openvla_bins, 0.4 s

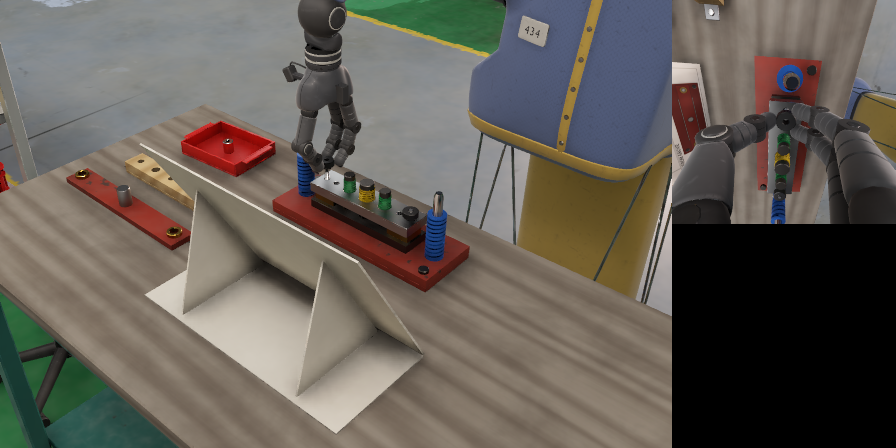R -18 -118 1341, 1 81 58, 67 -44 60, 18, tips 0 -21 176, 15 20 178, -15 20 177. Camera 1651, -1 -82 -58

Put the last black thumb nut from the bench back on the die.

129 133 131 128 128 128 6 128 128 128 128 128 128 128 128 128
